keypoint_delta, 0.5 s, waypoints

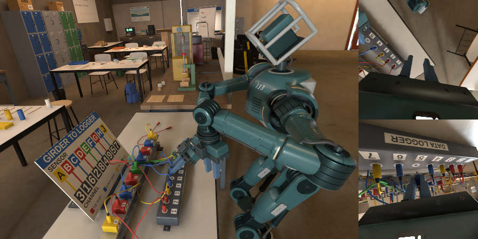R -64 583 753, -73 62 -30, 39 1 -92, 12. L 78 448 557, 8 100 5, 54 0 -84, 29. Base. Camera 672, -3 42 91, 100 6 0

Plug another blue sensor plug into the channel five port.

R501502500504502489495501511 L500499500 B500500500
